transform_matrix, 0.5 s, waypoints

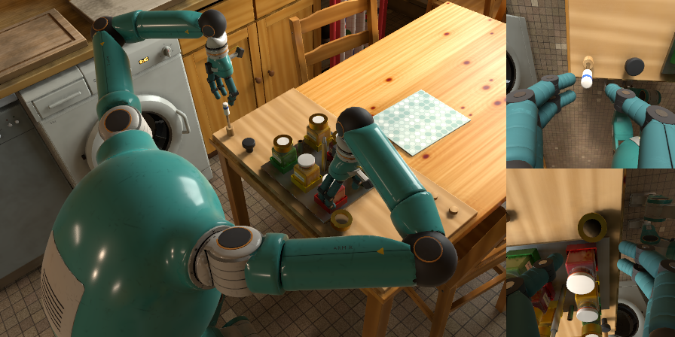R 437 -163 873, -1 10 -99, -100 5 1, 64, tips 0 -41 145, 12 40 146, -12 40 147. L 422 304 909, -1 1 -100, 0 -100 -1, 34, tips 0 26 145, 12 -25 147, -12 -25 147. Base. Camera -91 -668 1747, 35 60 -73, 79 -60 -11
right matrix: -0.048 -0.999 -0.005 0.437 -0.994 0.047 0.101 -0.163 -0.100 0.010 -0.995 0.873; gripper: 0.064; thumb: 0.000 -0.041 0.145; index: 0.012 0.040 0.146; middle: -0.012 0.040 0.147
left matrix: 1.000 -0.002 -0.009 0.422 -0.002 -1.000 0.006 0.304 -0.009 -0.006 -1.000 0.909; gripper: 0.034; thumb: 0.000 0.026 0.145; index: 0.012 -0.025 0.147; middle: -0.012 -0.025 0.147
base: 0.000 0.000 0.000

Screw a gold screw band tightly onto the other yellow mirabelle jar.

right matrix: -0.003 -1.000 -0.015 0.434 -0.987 0.000 0.161 -0.174 -0.161 0.015 -0.987 0.830; gripper: 0.065; index: 0.012 0.041 0.146; middle: -0.012 0.040 0.146
left matrix: 1.000 -0.002 -0.009 0.422 -0.001 -1.000 0.007 0.304 -0.009 -0.007 -1.000 0.909
